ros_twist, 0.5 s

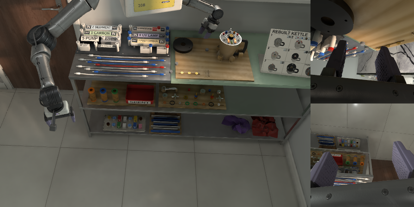R 491 -540 365, 0 0 -100, 0 -100 0, 94. L -142 428 156, 15 -46 -88, 95 30 0, 51. Base. Camera 1278 -337 1456, -57 17 -80, 26 97 2

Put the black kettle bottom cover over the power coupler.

right_twist: {linear: {x: 0.000, y: 0.000, z: 0.000}, angular: {x: 0.00, y: 0.00, z: 0.00}}
right_gripper: {position: 0.094}
left_twist: {linear: {x: -0.036, y: -0.159, z: -0.126}, angular: {x: -0.42, y: -0.17, z: 0.32}}
left_gripper: {position: 0.066}
cmd_vel: {linear: {x: 0.000, y: 0.000}, angular: {z: 0.000}}
